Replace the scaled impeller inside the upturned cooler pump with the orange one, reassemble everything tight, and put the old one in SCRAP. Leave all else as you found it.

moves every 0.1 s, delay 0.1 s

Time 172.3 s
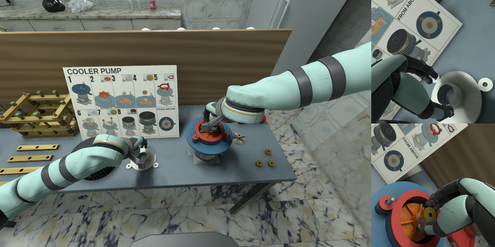C549 R519594329501600501462499593022t513523605i520557605m506557605e594519292 L457627322500600500486500401051t513492605i520429605m505429605e388595264 E498541

R500499500500485501500t500502499i500499500m500499500
R500499501500496501500t501514495i499495498m499495497
Rt502526489i499489496m499490495
Rt502531486i498487495m499487494
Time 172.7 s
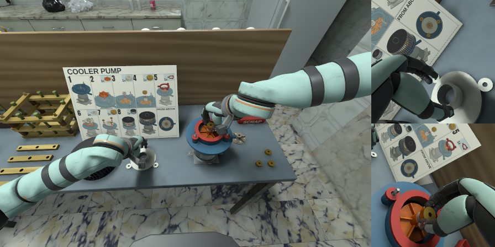C549 R519594329500600501450499586017t514525604i519554604m505554604e597520291 L457627322500600500487500401051t513492605i520429605m505429605e388595264 E498541

R501498501500502500500
R500498501499512500500t502530486i498487495m500487494
R500498501499525500500
R501498501500539500500
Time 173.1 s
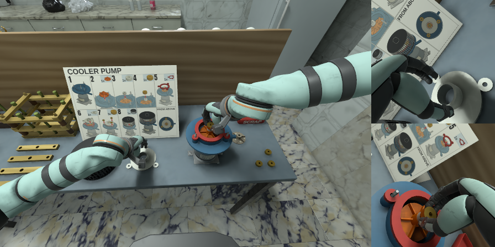C549 R519594329500600500473500596015t514526604i519553604m506554604e594519293 L457627322500600500487500401051t513492605i520429605m505429605e388595264 E498541

R500498501500550500500t501529487i499488496m499487495
R500499501500554500500
R501498500500555500500t501527488i499490496m499488495
R502498500500556500500t502525490i498492498m499489496
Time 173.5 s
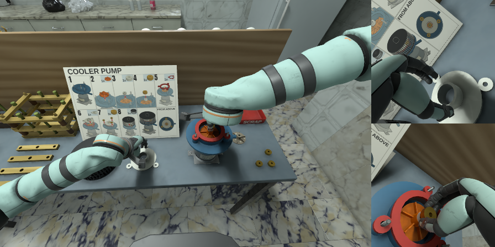C549 R519594329499600500542500591015t513525604i520552604m506554604e576517300 L457627322500600500487500401051t513492605i520429605m505429605e389595264 E498541

R502499500500555500500t502522491i498493498m499490496
R501499499501555500500t501521492m499491496
R502499499500555500500t501519493i499494498m499491497
R502499499500554500500t501518494
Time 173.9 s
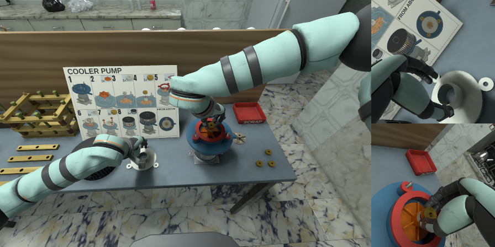C549 R519594329499600500596501528016t513525604i519553605m505555605e561520304 L457627322500600500487500401051t513492605i520429605m505429605e389595264 E498541

R501499498500554500500
R501499498500553500500t502519493i499493498e494522507
R501499498500553500500t502520493i499492498m500490496
R501499498500553501500t501521492i499491497m500489495
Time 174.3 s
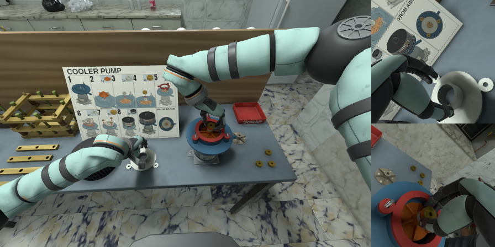C549 R519594329500600501585500448016t513526604i520554605m505555605e558528306 L457627321500600500487500401051t513492605i520429605m505429605e388595263 E498541

R500499498500554501500t501522491i499490496
R500499498500554501500e524535504
R500499498500553501500
R500499498500553501500t501524490i498489497m500488495
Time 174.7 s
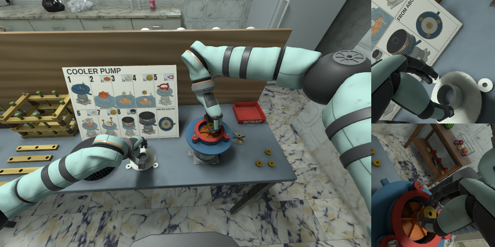C549 R519594329500600500519500402016t514526604i520553604m505555605e568542307 L457627321500600500487500401051t513492605i520429605m505429605e388595263 E498541

R499499498500554500500t501525489i498489496m500487494
R499499498500554500500t501526489
R499499499500554501500t501525489m499488495e535544484
R499499499500554501500t501524490i498490497
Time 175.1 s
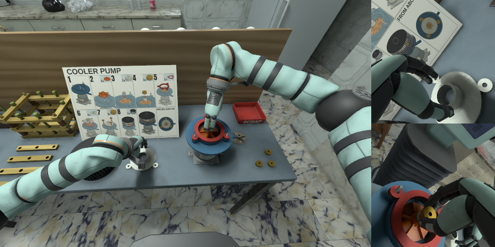C549 R519594329500600500441500419016t514526604i520553604m506555604e584560302 L457627321500600500486500401051t513492605i520429605m505429605e388595264 E498541

R499499499500555500500
R498499500500555500500t501522491i498491497m499489496
R498499500500554500500t500521492i498492497m499490496e520530478
R499499500500554500500t500520492
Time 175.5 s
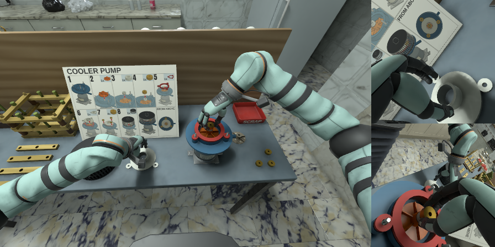C549 R519594329501600500400501500016t514526604i520553604m506555605e596575293 L457627322500600500486500401051t513492605i520429605m505429605e388595264 E498541

R499499500500552501500t500520493i498492498
R499499501501543501500
R499499501501529500500t500516495i499494498m499493497
R499499501500505500500t500506498i500498499m500498499
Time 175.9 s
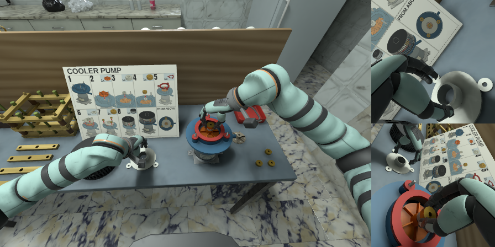C549 R519594329499600500414499551016t513525604i520553605m506555604e600580288 L457627322500600500487500401051t513492605i520429605m505429605e388595264 E498541

R500499501500481499500t500500499i500501500m500501500
R500499501500463499500t500499500i500502500m500502500
R500499500500451499500t499499500i500502500m500503500
R500499500501446500500t498499500i500502500m500503500
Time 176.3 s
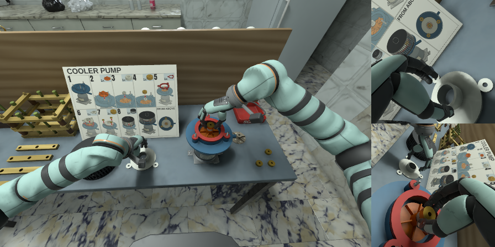C549 R519594329500600500400500505021t515522604i520556605m506556604e598576291 L457627322500600500487500401051t513492605i520429605m505429605e388595264 E498541

R499499499501445500500t499495500i500505500m500505500e478476522
R499498498500446499500t499495500i500506500m500503501
R500497498500447499500
R500498499501446500500i500501500
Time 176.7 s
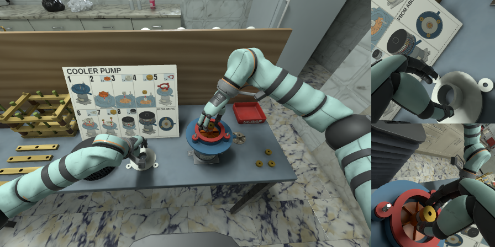C549 R519595329500600500436500423031t513518604i520562605m506561605e588563301 L457627321500600500487500401051t513492605i520429605m505429605e388595264 E498541

R500498499501446500500m500501500
R500498499501446500500
R500498499501447500500
R500498499501447499500
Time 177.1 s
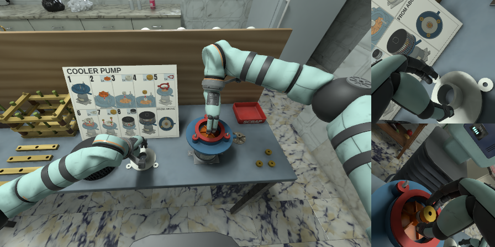C549 R519594329499600500503500400031t513517604i520561605m506561605e572545307 L457627321500600500487500401051t513492605i520429605m505429605e388595264 E498541

R500498498501446499500
R500498498500446500500
R500499499500446500500
R501499499501446500500e485478496
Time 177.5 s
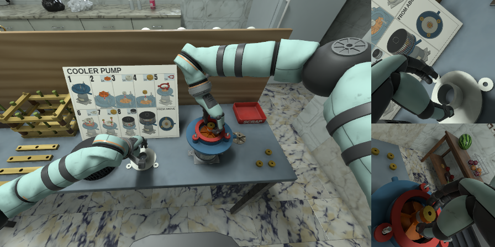C549 R519594329500600500576500435031t513517604i520561605m506561605e559530307 L457627321500600500487500401051t513492605i520429605m505429605e389595264 E498541

R501499499500447500500t500503500i500499500m500497500
R501499499500447500500t500505500i500497500m500495500
R501498498500449500500i500497501
R501498498500458500500t499504500i500497501m500495500
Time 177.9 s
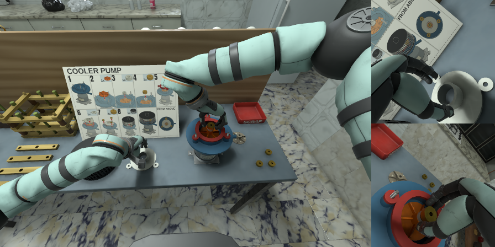C549 R519594329500600500600500510025t513521604i520559605m506558605e559521304 L457627321500600500486500401051t513492605i520429605m505429605e389595264 E498541

R501498499501470500500t499504500i500496500m500495500
R500499499501485500500t500502500m500499500e506501500
R500499499500496500500t501511497i499494498m499495498
Rt502522492i499490497m499489495
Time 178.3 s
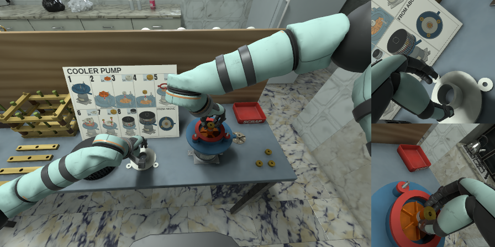C549 R519594329500600501593500538019t513524604i520555605m506556605e562519303 L457627322500600500487500401051t513492605i520429605m505429605e388595264 E498541

Rt503530486i498486495m499484492
R501498499500502500500t502525489i498489496m499487494
R501498499500512500500t502523490m499486494
R501498499500524501500t502523491
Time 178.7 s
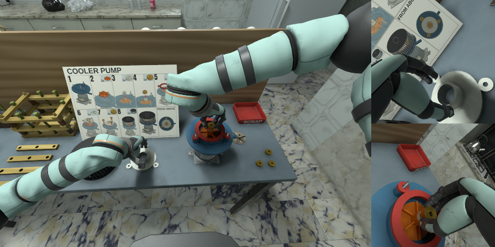C549 R519594329500600500595500530016t513526604i519554604m504555605e561520304 L457627321500600500487500401051t513492605i520429605m505429605e388595264 E498541

R502498499500537501500t501522492i499489497m500487495
R501498498500548500500t501520492i499490497m501488495
R501498498500553500500t501521492
R501499498500553500500m500488495
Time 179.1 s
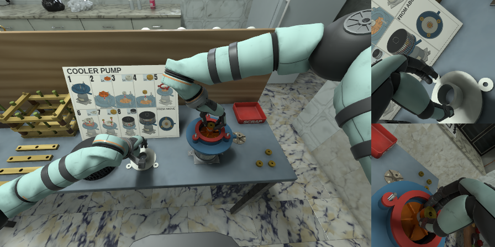C549 R519594329500600500589500454016t513526604i520553605m506555605e558526305 L457627321500600500487500401051t513492605i520429605m505429605e388595263 E498541

R500499498500553500500
R500499498500553501500e519532505
R500499498500553501500t500520493i499491497
R500499498500553500500t500519493m499489495
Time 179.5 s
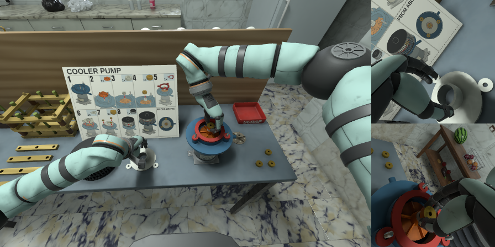C549 R519595329500600500536500407016t514525604i520554605m505555605e565539308 L457627321500600500486500401051t513492605i520429605m505429605e388595263 E498541

R500499498500553500500t499517494i499492498m499490496
R499499499500553501500t499515495i499494498m500492496
R499499499500553501500t499513496i499495499m500492497
R499499499500553500500e534542484
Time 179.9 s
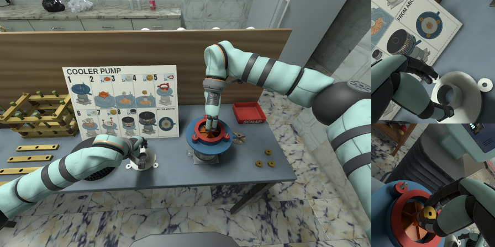C549 R519595329500600500457500410017t513525604i520554605m506555605e581556304 L457627321500600500486500401051t513492605i520429605m505429605e388595264 E498541

R499499499500554500500t499516494i498493498m499491496
R499499499500554500500t500515495i499494498m499491497
R499499500500554500500t501518494i499493498m499490496
R499499500500554501500t502522492i498491497m500488495e520529478
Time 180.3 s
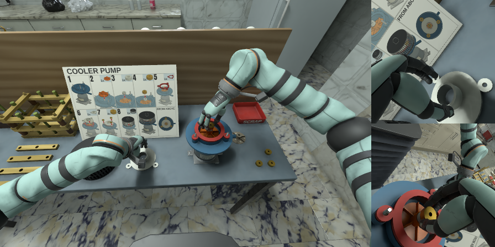C549 R519595329501600500404501471017t511525604i521553605m505555605e595571295 L457627322500600500486500401051t513492605i520429605m505429605e388595264 E498541

R499499500501553501500t503524491i498490497m500486494
R499499501500552500500t505523491
R499498501500543500500t507522492i498492497m499487495
R499498501501529500500t506516495i498494498m499491496
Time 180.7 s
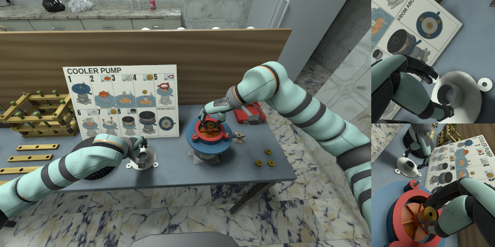C549 R519594329500600500412500548015t507526604i521551604m506555605e600579289 L457627322500600500487500401051t513492605i520429605m505429605e388595264 E498541

R500499502501506500500t503506499i499499500m499497499
R500499502501484500500t501500500i500501500m500501500
R500499501501468499500t501499500i500502500
R500499500500457499500t500499500i500502500m500502500e490490511
